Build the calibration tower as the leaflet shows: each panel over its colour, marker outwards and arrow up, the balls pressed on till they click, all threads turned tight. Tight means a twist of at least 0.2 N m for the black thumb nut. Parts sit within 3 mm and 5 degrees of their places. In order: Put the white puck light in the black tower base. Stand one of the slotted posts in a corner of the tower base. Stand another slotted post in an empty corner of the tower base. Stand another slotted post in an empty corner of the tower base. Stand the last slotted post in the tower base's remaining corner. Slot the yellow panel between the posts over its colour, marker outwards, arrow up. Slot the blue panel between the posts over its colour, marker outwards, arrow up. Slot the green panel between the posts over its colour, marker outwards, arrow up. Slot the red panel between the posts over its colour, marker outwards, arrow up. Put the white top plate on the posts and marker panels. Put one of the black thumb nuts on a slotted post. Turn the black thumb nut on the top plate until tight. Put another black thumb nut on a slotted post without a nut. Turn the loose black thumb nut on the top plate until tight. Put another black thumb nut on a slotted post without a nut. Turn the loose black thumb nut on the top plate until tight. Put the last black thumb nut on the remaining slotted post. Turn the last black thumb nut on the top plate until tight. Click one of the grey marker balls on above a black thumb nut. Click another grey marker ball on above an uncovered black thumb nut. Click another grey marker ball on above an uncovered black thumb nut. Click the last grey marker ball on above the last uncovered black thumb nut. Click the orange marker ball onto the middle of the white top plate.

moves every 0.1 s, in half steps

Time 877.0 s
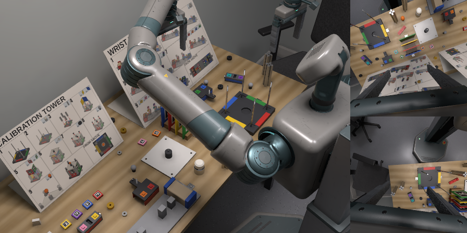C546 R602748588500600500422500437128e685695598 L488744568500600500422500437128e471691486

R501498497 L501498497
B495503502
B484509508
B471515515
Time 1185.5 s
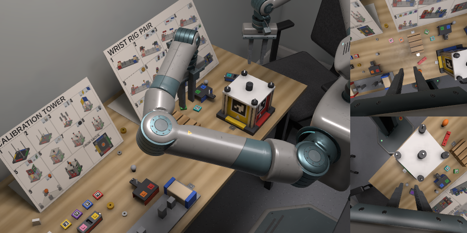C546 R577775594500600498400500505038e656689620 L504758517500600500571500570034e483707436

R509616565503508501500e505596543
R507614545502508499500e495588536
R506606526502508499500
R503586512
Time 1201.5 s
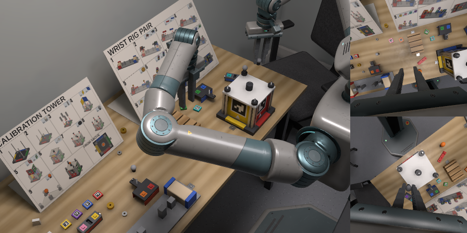C546 R576759575498600501401499488020e652684617 L504758517500600500571500570034e483708437

R586540435
R556546458
R530548477499502498500
R512538491
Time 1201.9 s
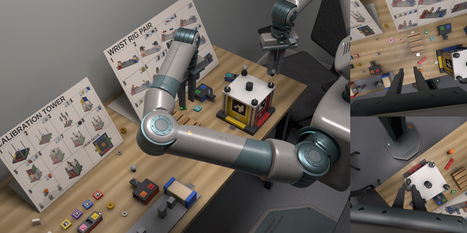C546 R589766566499600500401499489020e655685618 L504758517500600500571500570034e483708437

R503528497
R501516497
R501510497
hold
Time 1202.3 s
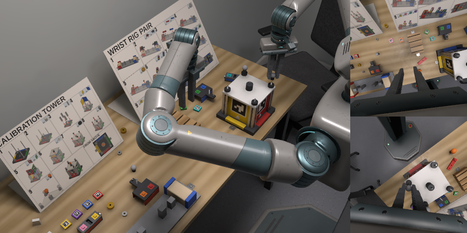C546 R590771565500600500401500489020e654687618 L504758517500600500571500570034e483708437

hold
hold
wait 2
R501502497
R502506495
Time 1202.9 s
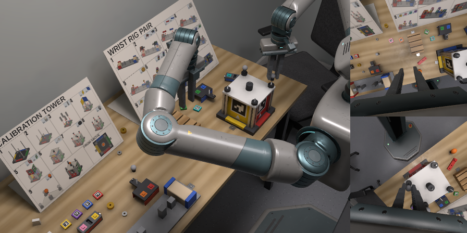C546 R590771565500600500401500489020e653687618 L504758517500600500571500570034e483708437

R502512495
R501514497
R502514499
R502514499
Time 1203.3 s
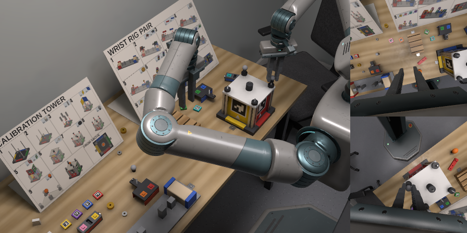C546 R590774565500600500401500489020e652688619 L504758517500600500571500570034e483708437

hold
hold
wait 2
R502504499
R502510499
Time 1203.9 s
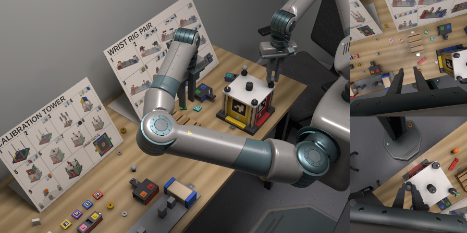C546 R590775565500600500401500489020e652689619 L504758517500600500571500570034e483708437

R502514499
R502516499
R502520499
R504522499
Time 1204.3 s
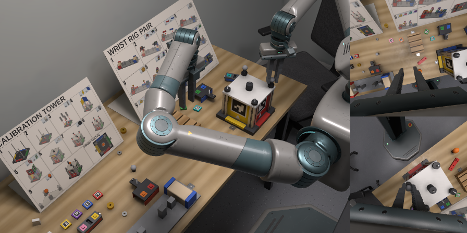C546 R590776565499600500401499489020e652689620 L504758517500600500571500570034e483708437

hold
hold
hold
R504510499
R504500499
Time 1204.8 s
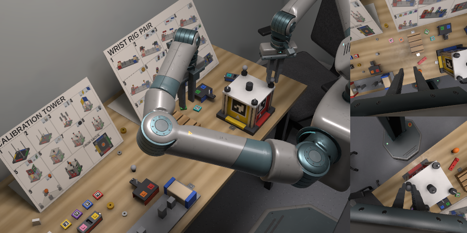C546 R590776565499600500401499490020e652689620 L504758517500600500571500570034e483708437

R504496499
R504494499
R504492499
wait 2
R504492499499500498512
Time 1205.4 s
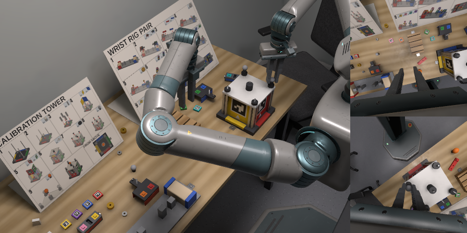C546 R590776565499600500401499489020e652689620 L504758517500600500571500570034e483708437

hold
hold
hold
hold
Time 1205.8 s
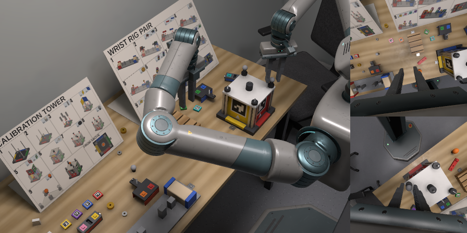C546 R590775565500600500401500489032e652689619 L504758517500600500571500570034e483708437

hold
hold
hold
R503476501e509488494 L485512489500496500500
R507454506500496500500e525482492 L463528478500490500500
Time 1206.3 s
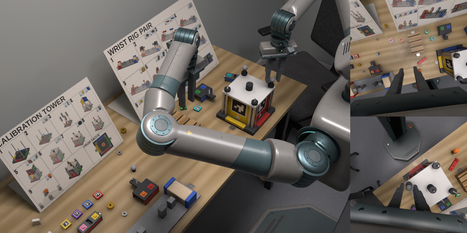C546 R590774565500600500401500489032e652688619 L503758517500600500571500571034e483708436

R521436520500482500500 L436548463500484500500
R538434534500464500500 L419560455500480500503
R551444553500450500500 L409566450500478500500e491544439
R561456562500440500500 L406570449500478500500
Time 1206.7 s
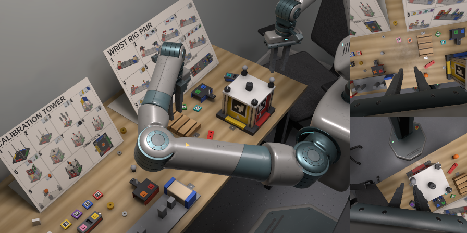C546 R593765569500600499403500477032e664689620 L493766511500600500564500577037e482715427

R565468566502438499500 L406572447500478500500
R568476568502436499500 L405574446500478500500
R569482569502436499500 L405574446501478502500
R569486569502436499500 L404574448501478502500
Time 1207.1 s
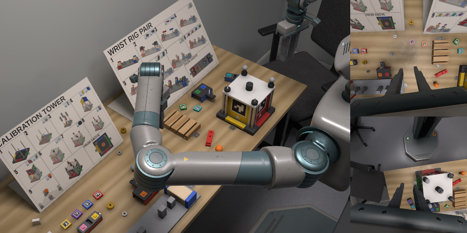C546 R604759580499600499417499444032e680698623 L477778503501600500554500584037e481723417

R567490570502438499500e582558501 L406576449499478503500
R563494565502442499500e573554499 L409576450499478503500e503534471
R544496545502460499500e549536498 L419574455499480503500
R524498523e521516498 L432570460501482502500
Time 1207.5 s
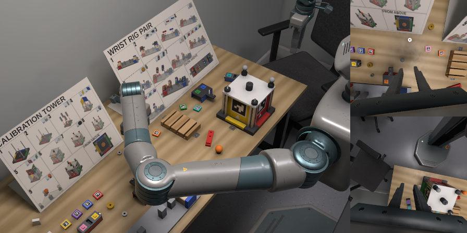C546 R616758592499600499444499417032e694708622 L459793494501600500541500591037e481729412

R509498507 L457562472501488502500
L477554486
L493538494
L502526499
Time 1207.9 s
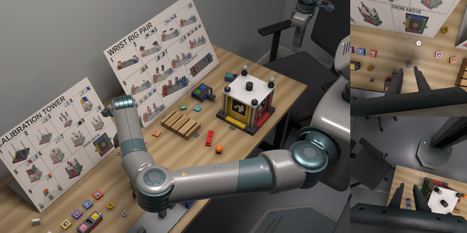C546 R616758593500600500446500416032e695708622 L453803490500600500536500593037e481733410

L502514499
L502508499
hold
L502502499
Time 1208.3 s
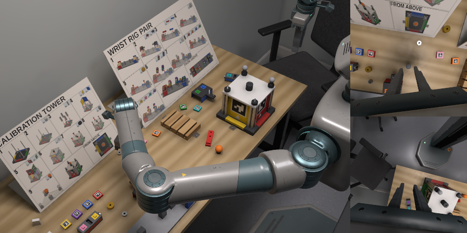C546 R617758593500600500446500416032e695708622 L454805490500600500536500593037e481734410

hold
hold
hold
L499516498
L497532499
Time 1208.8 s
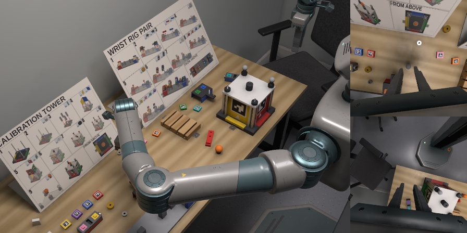C546 R617758593500600500446500416032e695708622 L454806491500600500536500593037e481735410

L497546499
L497548499
L498540501
L500530500
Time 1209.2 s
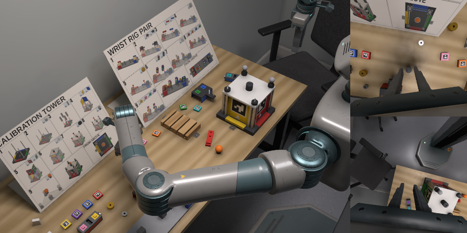C546 R617758593500600500446500416032e695708622 L453814491500600500536500593037e481738411

L502516499
L502508499
hold
hold
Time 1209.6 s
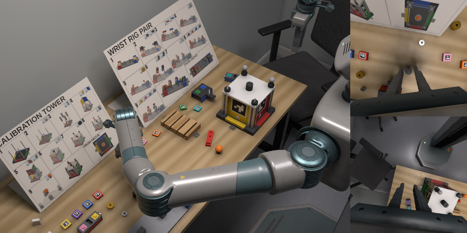C546 R617758593500600500446500416032e695708622 L453816491500600500536500593037e481740411

hold
L502498499500500500463
hold
hold
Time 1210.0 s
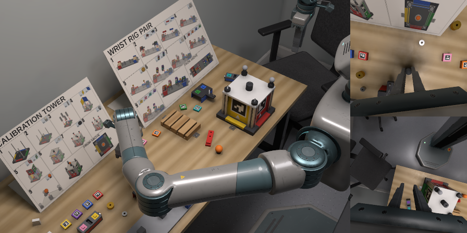C546 R617758593500600500446500416032e695708622 L453816491500600500536500593019e481740411

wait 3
L502472499
L507442501e500472504
L523412514500510500500e499458509
L542396529500520500500
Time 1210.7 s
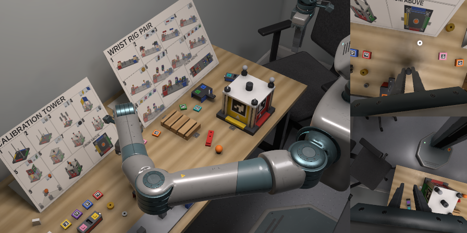C546 R617758593500600500446500416032e695708622 L454809491500600500537500593019e481736411

L564396546500530500500
L581406558499534498500
L591418567499536498500
L597428571499534498500e496462564
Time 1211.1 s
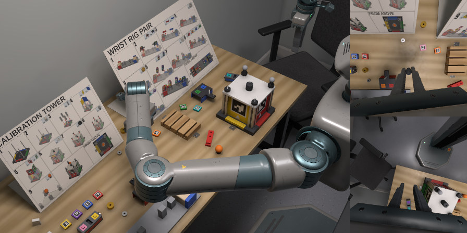C546 R617758593500600500446500416032e695708622 L466793501500600500554500584019e480729417

L603438575500534500500e497464572
L606442576500534500500e499464578
L607448578500534500500e501468584
L607452578501534497500e504470591
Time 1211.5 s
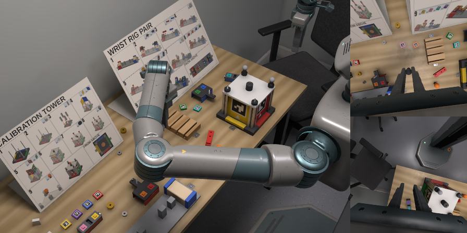C546 R617758593500600500446500416032e695708622 L481784512499600500568501574019e480723429

L609458579501536497500e508470594
L609460579501536497500e512472599
L611460578500536500500e518468603
L611462578500534500500
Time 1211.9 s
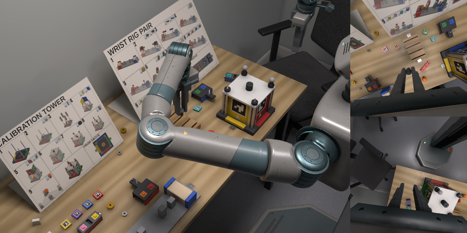C546 R617758593500600500446500416032e695708622 L501776527500600500583500556019e482717445

L610462581500534500500
L610462581502534499500
L609464579502534499500e540472609
L609466579502534499500e546472609
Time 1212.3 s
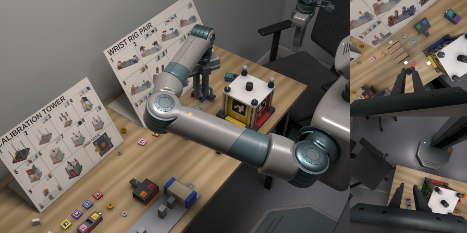C546 R617758594500600500446500416032e695708622 L520770541500600500592500538019e487712464

L609466579502534499500e553472610
L609470579501534497500
L603478573501532497500
L587492562502528499500
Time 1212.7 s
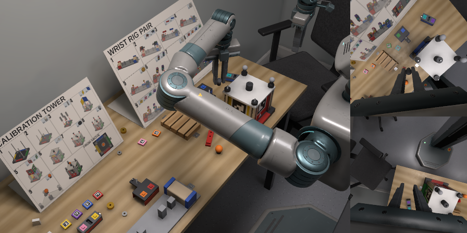C546 R617758594500600500446500416032e695708622 L536765554500600500598500522019e496708482

L559512541502520499500
L531528518
L510530503
L501524497500500500500
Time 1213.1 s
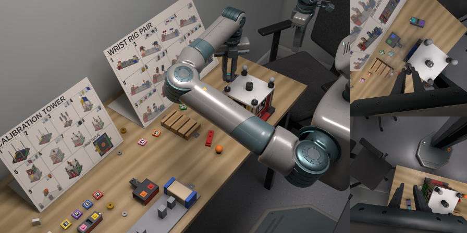C546 R617758594500600500446500416032e694708622 L545768561500600500599500511019e500711489

L501516497
L501510497e501502504
hold
hold
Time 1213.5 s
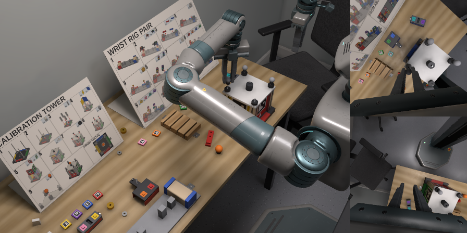C546 R617758594500600500446500416032e695708622 L545771561500600500599500511019e500711489

hold
hold
hold
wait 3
L498498494
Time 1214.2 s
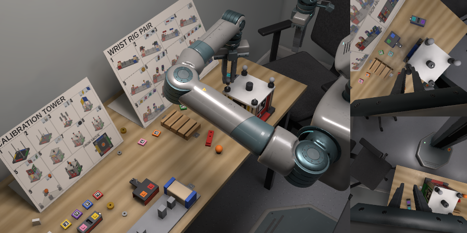C546 R617758594500600500446500416032e695708622 L545771561500600500599500511019e500711489

hold
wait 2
L501500497
hold
hold
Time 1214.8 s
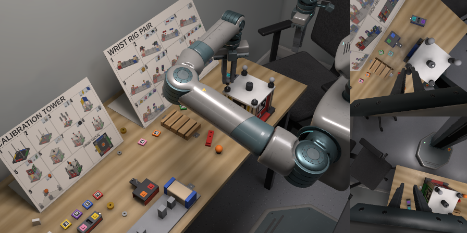C546 R617758594500600500446500416032e695708622 L545771560500600500599500511019e499711489

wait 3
L502502499
L502506499503500501500
L502510499
L502512499
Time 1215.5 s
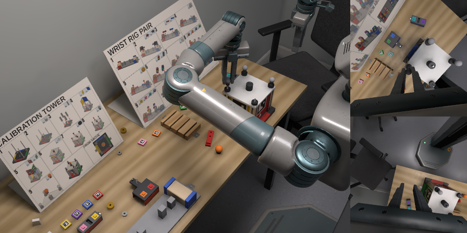C546 R617758594500600500446500416032e695708622 L545772561500600500599500511019e499712489

L501514497
L501514497
L501510497
hold
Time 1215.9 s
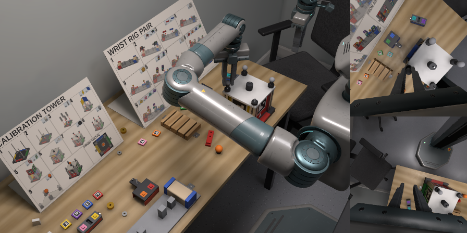C546 R617758594500600500446500416032e695708622 L545774561500600501599500511019e499714489

hold
hold
L501504497
L501508497
L500512496
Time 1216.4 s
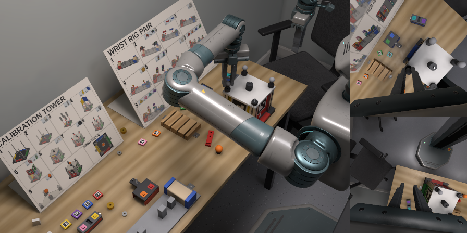C546 R617758593500600500446500416032e695708622 L546775561500600501599500511019e499714489

L500514496
L500518496
L500520496
L499520498
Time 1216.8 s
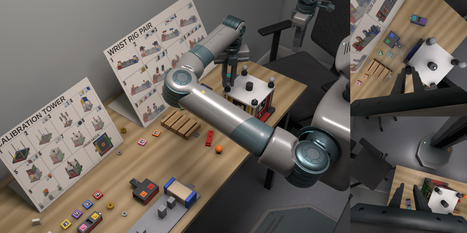C546 R617758593499600500446500416032e695708622 L545776561499600501599500511019e499714489

hold
hold
L501508497
L501500497
L501494497
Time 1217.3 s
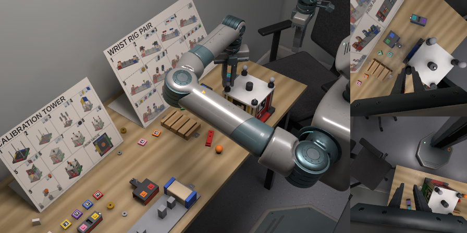C546 R617758593500600500446500416032e694708622 L545776561500600501599500511019e499715490

L501492497
L501490497
hold
hold
L501490497500500500512
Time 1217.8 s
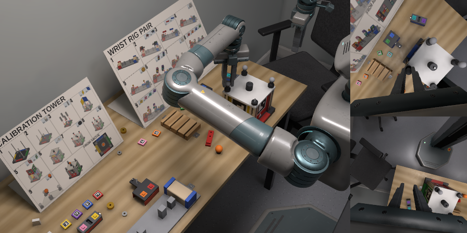C546 R617758594500600500446500416032e695708622 L545776561500600500599500511019e499715490

hold
L500492496
hold
hold
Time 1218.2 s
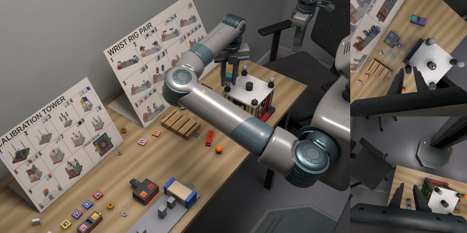C546 R617758593499600500446500416032e695708622 L546774561500600500599500511031e499714490

hold
hold
hold
L494474491e501480493
L485450480500496500500
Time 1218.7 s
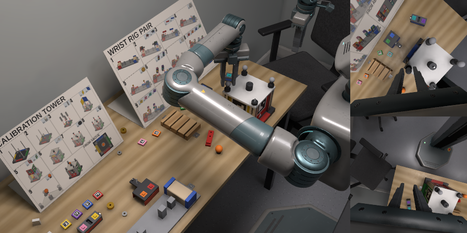C546 R617758593500600500446500416032e695708622 L546774561500600500599500511031e499713489

L464440452500480500500
L441450422500460500504
L421470400500446500500
L412486389500440500500e446492377
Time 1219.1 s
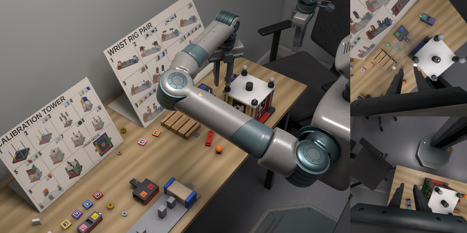C546 R617758594499600500446500416032e695708622 L539766552500600501597500525035e494708477

L411502387500438500500e450498371
L411510387500438500500e456504369
L413514386499436498500e462512369
L411518387497436499503e469516368
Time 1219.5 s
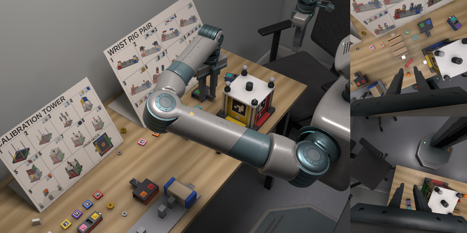C546 R617758593499600500446500416032e695708622 L522767532500600501579500561035e486708454

L411522387497436499500
L411524387498438501500
L412526389498438501500
L414526388498438501500e495528370
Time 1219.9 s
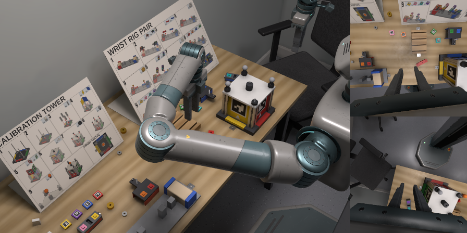C546 R617758593499600500446500416032e695708622 L507771513500600501551499586038e482713432

L412526389498438501500e502528372
L412524389500438500500e509530378
L412526389500436500500e515530382
L412526389498436501500
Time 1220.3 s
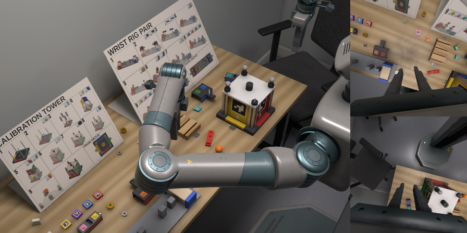C546 R617758593499600500446500416032e695708622 L491775495500600501517499599038e483718410

L414526388498436501500
L414526388498438501500
L412526389498438501500
L412526389498438501500
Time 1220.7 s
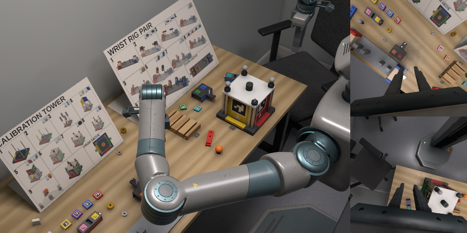C546 R617758593500600500446500416032e695708622 L476780476500600500480500598038e487724392

L413526391499438503500e531526423
L415526390499438503500e534518428
L415526390499436503500
L412524389498436501500
